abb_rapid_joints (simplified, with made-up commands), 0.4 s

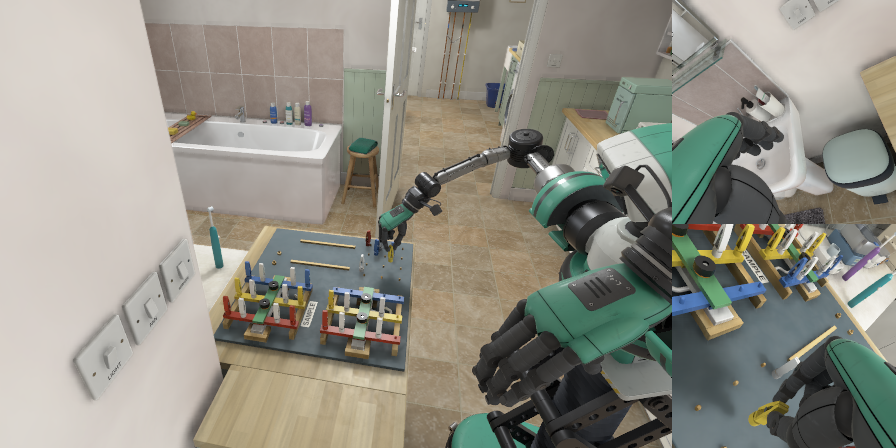R joints 52 102 -56 119 84 -41 14, 441 -406 100, 0 0 -100, 99 16 0, 0, tips 15 36 124, 17 56 125, 6 43 69, -10 41 61, -21 40 54. L joints 118 58 -55 85 -100 111 -157, 472 346 483, 0 0 -100, -100 0 0, 96, tips 15 12 123, 21 -106 124, 4 -106 125, -13 -107 122, -28 -104 102. Torso joints 250. Base. Camera 707 603 831, -8 -84 -53, -100 9 1
T_ROB_R: MoveAbsJ [51.7,102.4,-55.9,118.5,84.4,-40.6,13.8], v10, fine, tool0;
T_ROB_R: g_MoveTo 0.0;
T_ROB_R: Set_thumb [14.9,36.2,123.8];
T_ROB_R: Set_index [16.5,56.4,125.4];
T_ROB_R: Set_middle [6.3,43.4,68.8];
T_ROB_R: Set_ring [-9.8,40.6,60.5];
T_ROB_R: Set_little [-20.5,39.6,54.4];
T_ROB_L: MoveAbsJ [118.5,58.0,-54.8,85.5,-100.3,111.1,-156.8], v10, fine, tool0;
T_ROB_L: g_MoveTo 96.0;
T_ROB_L: Set_thumb [15.1,12.0,123.1];
T_ROB_L: Set_index [21.1,-105.7,124.2];
T_ROB_L: Set_middle [4.0,-106.2,125.3];
T_ROB_L: Set_ring [-12.5,-106.9,121.5];
T_ROB_L: Set_little [-28.1,-104.4,102.2];
Set_torso [250.5];
Set_base [0.0,0.0,0.0];

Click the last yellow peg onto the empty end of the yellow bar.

T_ROB_R: MoveAbsJ [53.7,91.8,-50.2,119.4,93.0,-49.0,-5.3], v300, fine, tool0;
T_ROB_R: Set_thumb [16.5,47.0,120.3];
T_ROB_R: Set_index [18.1,45.7,121.6];
T_ROB_R: Set_middle [6.3,43.5,64.4];
T_ROB_R: Set_ring [-9.8,41.7,57.0];
T_ROB_R: Set_little [-20.6,40.7,51.7];
Set_base [0.0,-0.1,0.0];
